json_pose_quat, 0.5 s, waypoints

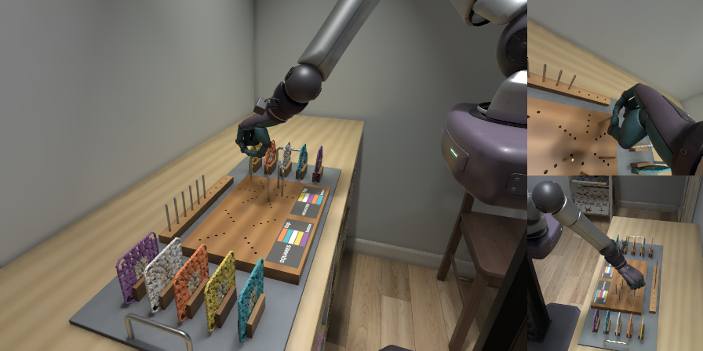R 558 -104 121, 10 -3 -100, 94 -33 10, 0, tips 18 37 105, 20 52 107, 7 44 64, -10 41 57, -21 41 52. Base. Camera 277 588 421, 30 -85 -43, -94 -34 0
{"arm": {"position": [0.558, -0.104, 0.121], "rotation": [0.039, 0.815, 0.578, 0.031], "gripper": 0.000, "thumb": [0.018, 0.037, 0.105], "index": [0.020, 0.052, 0.107], "middle": [0.007, 0.044, 0.064], "ring": [-0.010, 0.041, 0.057], "little": [-0.021, 0.041, 0.052]}, "base": [0.000, 0.000, 0.000]}

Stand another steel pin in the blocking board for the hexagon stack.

{"arm": {"position": [0.532, -0.121, 0.109], "rotation": [0.039, 0.841, 0.539, 0.026], "thumb": [0.018, 0.039, 0.104], "index": [0.020, 0.050, 0.106], "middle": [0.007, 0.045, 0.062], "ring": [-0.010, 0.042, 0.056]}, "base": [-0.001, 0.000, 0.000]}
